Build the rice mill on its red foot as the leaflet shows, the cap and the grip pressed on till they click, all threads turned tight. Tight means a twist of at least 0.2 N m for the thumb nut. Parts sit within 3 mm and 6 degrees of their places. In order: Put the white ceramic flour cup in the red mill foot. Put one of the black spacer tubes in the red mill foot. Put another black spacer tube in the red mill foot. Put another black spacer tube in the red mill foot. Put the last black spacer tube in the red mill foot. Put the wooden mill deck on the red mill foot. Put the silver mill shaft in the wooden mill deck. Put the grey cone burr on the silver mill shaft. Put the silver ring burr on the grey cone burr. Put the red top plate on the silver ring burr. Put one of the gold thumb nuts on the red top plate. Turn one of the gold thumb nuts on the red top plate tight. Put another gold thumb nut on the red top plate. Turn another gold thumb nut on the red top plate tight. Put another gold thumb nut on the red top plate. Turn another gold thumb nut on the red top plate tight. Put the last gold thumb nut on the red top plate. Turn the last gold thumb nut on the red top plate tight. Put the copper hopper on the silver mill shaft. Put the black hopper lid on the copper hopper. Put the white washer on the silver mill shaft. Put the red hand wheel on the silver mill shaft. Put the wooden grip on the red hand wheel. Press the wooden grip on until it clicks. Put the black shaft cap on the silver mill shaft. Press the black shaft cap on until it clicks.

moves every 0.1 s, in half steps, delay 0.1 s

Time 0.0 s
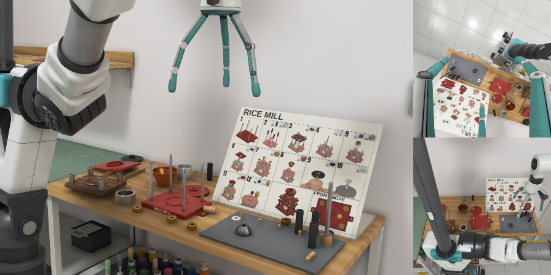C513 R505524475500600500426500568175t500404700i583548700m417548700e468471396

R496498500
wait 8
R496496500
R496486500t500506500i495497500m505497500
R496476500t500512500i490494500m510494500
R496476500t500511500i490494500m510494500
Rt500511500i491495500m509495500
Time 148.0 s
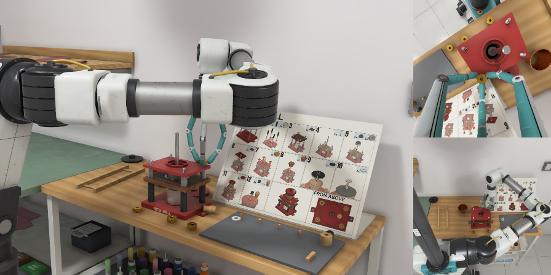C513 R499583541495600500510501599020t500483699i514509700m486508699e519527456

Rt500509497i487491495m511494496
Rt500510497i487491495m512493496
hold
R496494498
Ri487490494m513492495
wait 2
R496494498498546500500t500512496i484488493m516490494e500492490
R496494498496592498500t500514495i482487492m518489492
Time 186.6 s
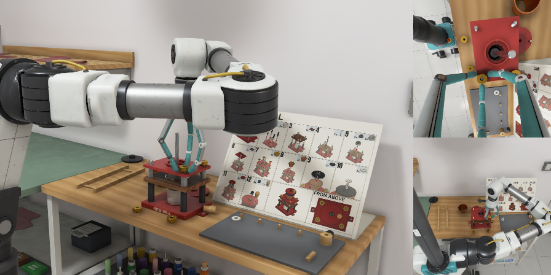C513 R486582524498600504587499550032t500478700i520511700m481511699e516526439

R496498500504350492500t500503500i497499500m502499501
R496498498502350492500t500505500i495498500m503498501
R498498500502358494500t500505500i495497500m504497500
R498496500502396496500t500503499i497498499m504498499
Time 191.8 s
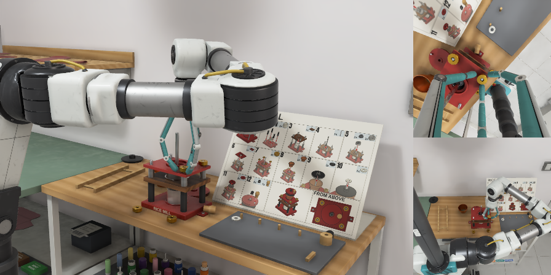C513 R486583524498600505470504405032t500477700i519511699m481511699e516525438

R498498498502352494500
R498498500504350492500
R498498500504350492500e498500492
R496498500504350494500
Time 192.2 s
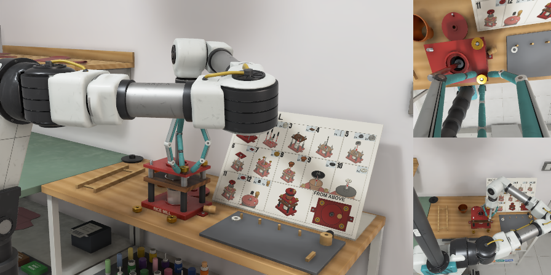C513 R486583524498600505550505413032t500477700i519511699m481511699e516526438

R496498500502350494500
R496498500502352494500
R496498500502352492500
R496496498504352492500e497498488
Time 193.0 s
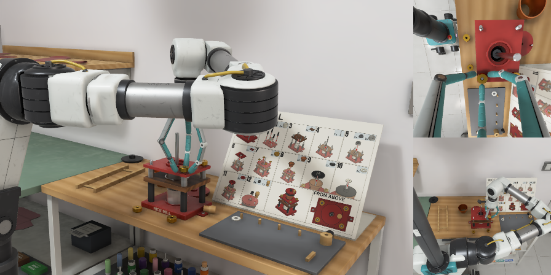C513 R486583524499600504582499557032t500477700i519511699m481511699e516526438

R496498500502350494500t500506500i496497500m504498500
R496498498502352492500e499498488
R496498500502376494500t500505500i496497500m504498500
R496498500502420496500t500502499i497498499m502499499
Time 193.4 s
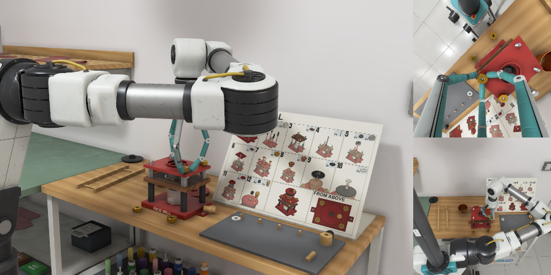C513 R486583524499600504516496599023t500482700i516510700m484509699e516526438

Rt500508497i490494496m509495497
Rt500512496i486491495m514492495
Ri487492495m513493495
hold
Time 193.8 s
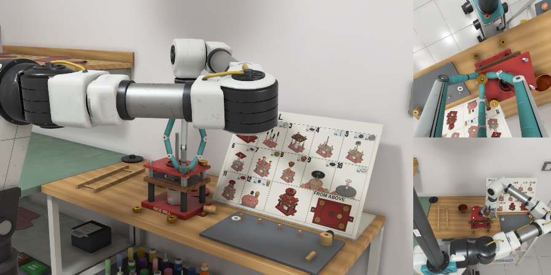C513 R486583524498600505499495600020t500484699i514508699m486508699e516526438

R498496500500508500500
R498496500500546502500
R498496500498590504500
R498496500498624506500i487494495
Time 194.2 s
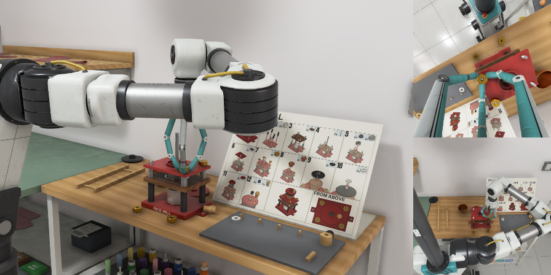C513 R486583524498600505511496599020t500484699i515507699m486509698e516526438

R498496500498640506500i486495495m511492495
R498496500498646506500m510491496
R498496500498650506500t500511496i484495494m511491495
R498496500496650506500t500513496i482494494m513490495e500496490
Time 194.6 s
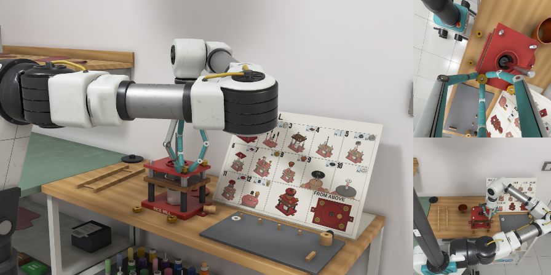C513 R486583524498600505583499556020t500484699i515507699m486508698e516527438

R498496500496650506500t500515495i480493493m516489494
R498496498498650506500t500516494i480492492m517489493
R498496498498650506500
R498496498498650506500
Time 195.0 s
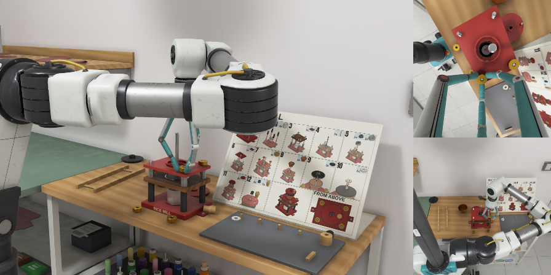C513 R486583524499600504597502476019t500484699i514507699m486508698e516526438

R498496498498648506500
R498496498498648506500e498496490
R498496498498648506500
R498496498498650508500i481493493m518488493
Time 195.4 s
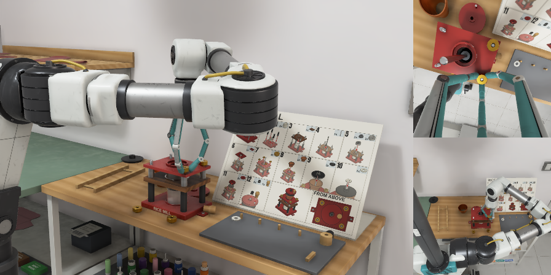C513 R486583524499600504549505413019t500484699i514507698m486508698e516526438

R496496498498650508500
R496496498498650508500t500510497i488497497m512492496
R496496498498650506500i488496496m512492495
R496496498498648506500e498496492
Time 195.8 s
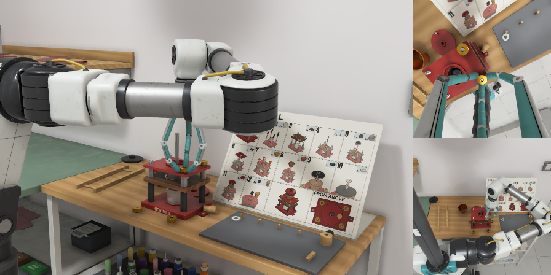C513 R486583524498600505468504405020t500484699i513509699m485508699e516526438

R496496498498648506500m513492495
R496496500498648506500
R496496500498650508500
R496496500498650508500
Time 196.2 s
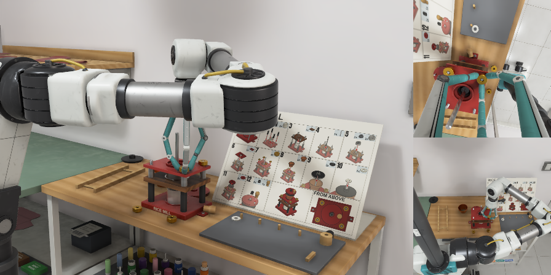C513 R486583524499600505409501459020t500484699i513509698m485508699e516525438

R496496500498650508500e498498494
R496496500496650506500
R496496500496650506500t500507497i491496497m510493496
R496496500498650506500t500502499i497499499m503498499
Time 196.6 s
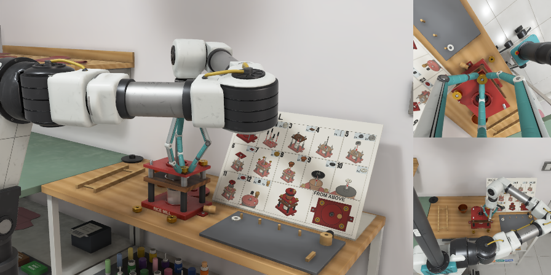C513 R486583523499600504408497539020t500484699i514509699m485508699e516525438

R498496500498634506500t500499500i500501500m499500500
R498496500500558502500t500499500i500501500m499500500e498498490
R498498500500468498500t500498500i501501500m498500500
R498498500502398496500t500498500i501501500m498501500
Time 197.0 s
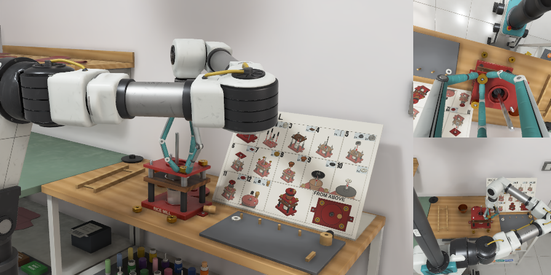C513 R486583524499600505434496575024t500482699i516510699m483509699e516525438

R496498500502366494500t500498500i501501500m498501500
R496498500502354494500t500498500
R496498498502352492500t500498500i501501500m499501500
R496498498504350492500i502501500e497498488
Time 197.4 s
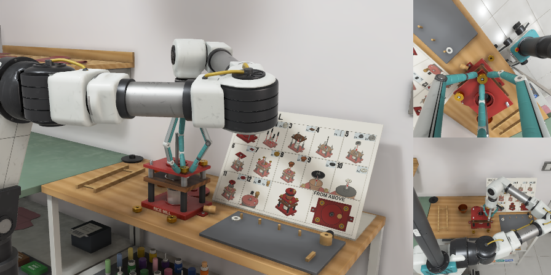C513 R486583524498600505400498508029t500479699i517511699m481510699e516526438

R498498498504352494500t500498500m499501500
R498496500504352494500
R498496500502352494500
R496498500502350492500
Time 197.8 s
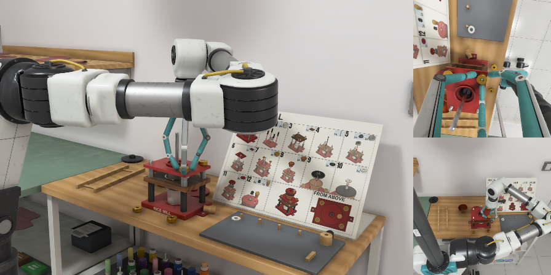C513 R486583524498600505426502432032t500477699i519512699m481511699e516525438

R496498500502350492500
R496498498504350492500e498498490
R496498500504350494500
R496496500504350494500
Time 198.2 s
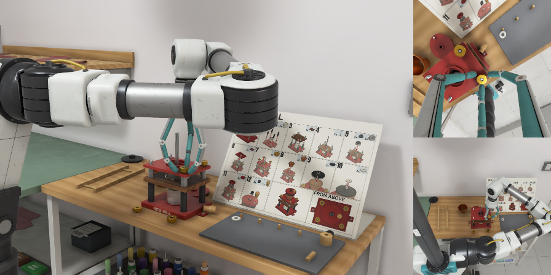C513 R486583524498600505500505400032t500477699i519512699m480511699e516526438

R496498500502352494500
R498498500502352492500
R498498498502352492500
R498496498504350492500e498498490
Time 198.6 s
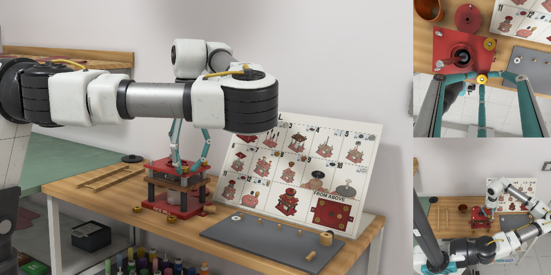C513 R486583524498600504574504433032t500477699i519512699m481511699e516526439

R496496498504350494500
R496498500504350494500
R496498500502352494500
R498498500502352492500
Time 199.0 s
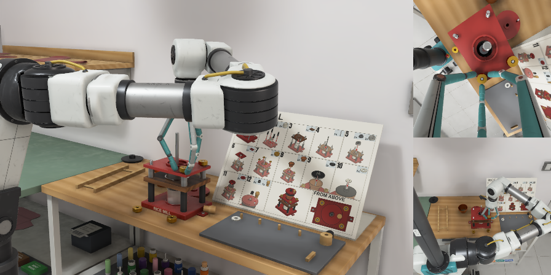C513 R486583524498600505600501509032t500477699i519512699m480511699e516526438

R498498500502352492500
R496498500502350492500e499498488
R496498500502350494500t500501500i499499500m502499500
R496496500502350494500t500503500i497498500m504498500
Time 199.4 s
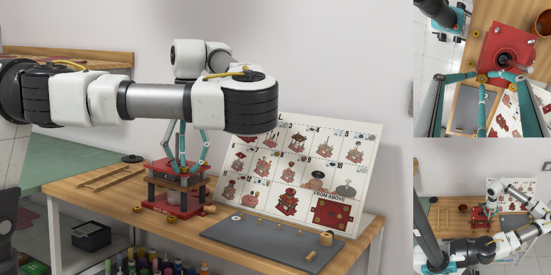C513 R486583524499600504561497579031t500478699i519511699m481511699e516526438

R496496500502358494500
R498498498502396496500t500503500i497498500m504498500
Rt500503500i497498500
Rt500503500i501500500
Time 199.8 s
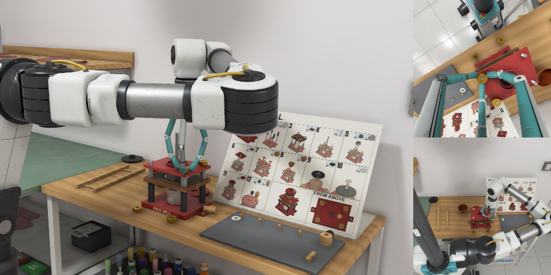C513 R486583524498600505502495600023t500482699i516510699m485508699e516526438

Rt500501500i496497499m504498499
R496498500t500506498i489493496m511494496
Rt500509497i485491495m515492495
R496498500500524500500
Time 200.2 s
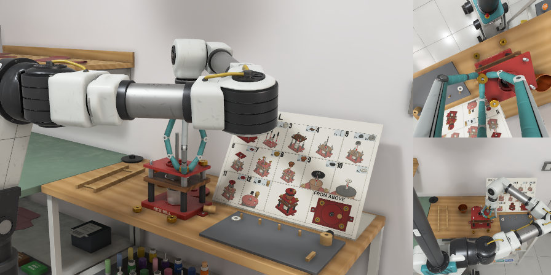C513 R486583524498600505499495600020t500483698i515508699m486507699e516526438

R496496498500566502500i486493495m514493495
R496496498498608504500i486494495
R496496498498632506500i486495495m513492495
R496498498498642506500e498496492
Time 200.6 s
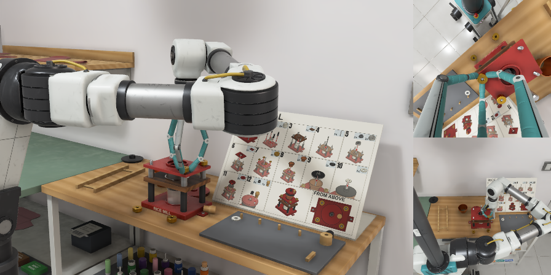C513 R486583523499600505535496593020t500484698i515508699m487508699e516527438

R496498498498646506500
R496496498498646506500
R496498498498646508500
R496498498498646508500i485495495
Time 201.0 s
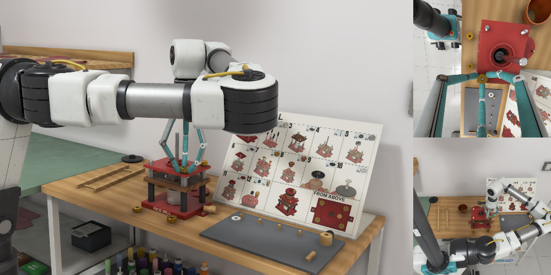C513 R486583523499600505595500530020t500484698i516508699m487508699e516526438

R496496498498648508500
R496496498496648506500e500494492
R496496498496648506500t500509497i483495494m513491494
R494496498498638506500t500511497i481495494m515490494
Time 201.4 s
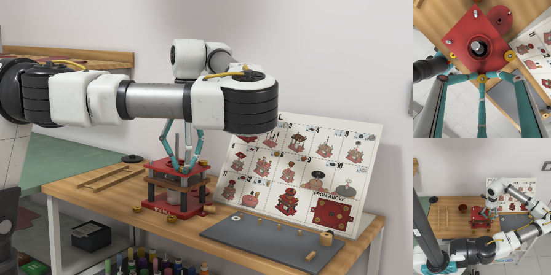C513 R486583523498600504587503451020t500483698i515508699m487507699e516526438

R494498498498626506500t500513496i479494493m517489493
R496498498498612506500t500513495i478493492m518488492
R496496498498604506500
R496496500498602504500
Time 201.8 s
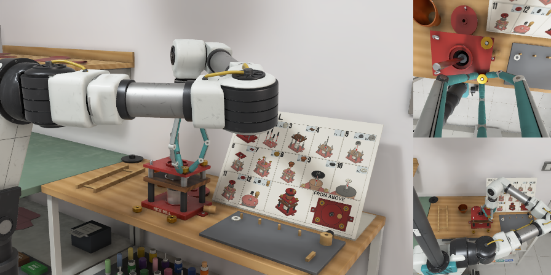C513 R486583524498600504539505408019t500483698i515508699m486507699e516526438

R494496498498602504500
R494496500498602504500
R494496500498600504500e500494490
R494496500498600504500
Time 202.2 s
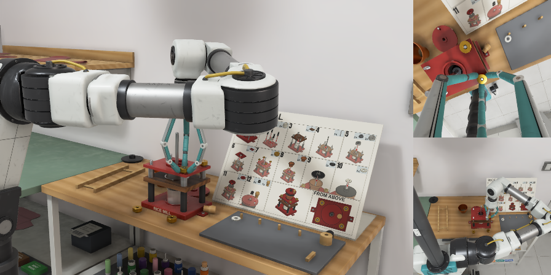C513 R486583524498600504483504402019t500483698i515508698m486506699e516526438

R494496500500600504500
R496496500500600504500
R496496500500600504500
R496496500498600506500
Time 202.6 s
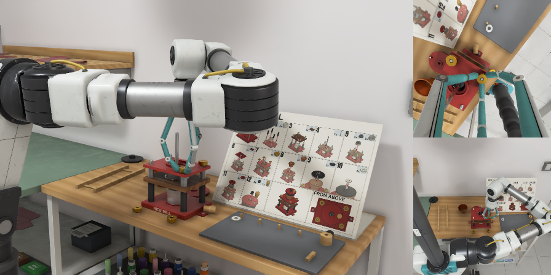C513 R486583524499600505434503425019t500483698i515507698m487507699e516525438

R496496500498602506500i478496493
R496496500498590504500
R496498500500494500500i477497493m516484492
Ri479494493m514483493
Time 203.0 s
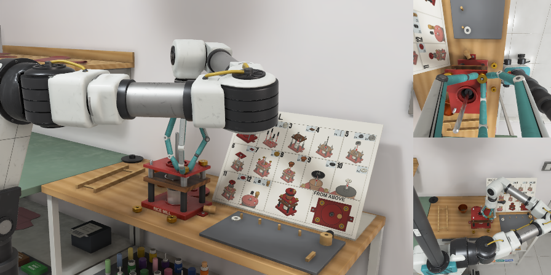C513 R486583524498600504408500460019t500483698i514509699m489510698e516526439

hold
Ri482492493
Rt500514496i484491494m516485492
Rt500512496i486492494m514488493
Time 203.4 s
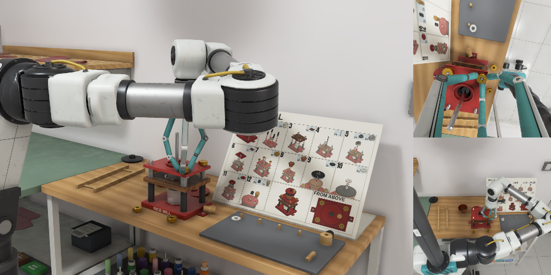C513 R486583524498600504417501444019t500483698i512510698m487508699e516526438

Rt500505499i494497498m506495498
Rt500499500i500501500m499500500
Rt500499500i501501500m499500500
Rt500498500i501501500m498500500
Rt500498500i501501500m498501500
hold
Rt500500499
R498496498500498498500t500501500i502500500m497502500
R498496498500480498500t500499501i504499500
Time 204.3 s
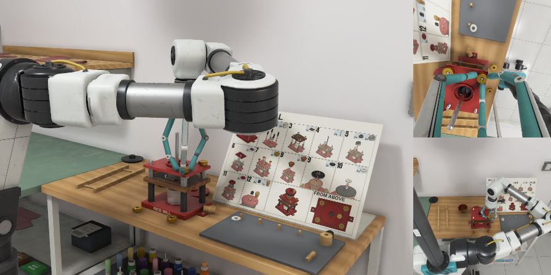C513 R486583524498600504417501444025t500480698i514512699m484510699e516526439

R498494496502460496500t500497502i501497501m501499500
R498496496502458496500t500502501i498496501m504497500
hold
Rt500505500
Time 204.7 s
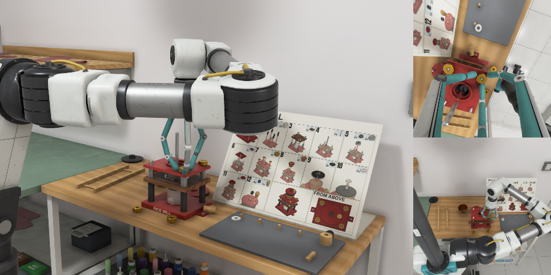C513 R486583523499600505429503430024t500480699i516509700m485509699e516526438

R496498500500496500500t500504498i493496497m507497497
Rt500514495i480489492m520489492
Rt500523490i470483485m531483485
Rt500525490i468482484m533482484
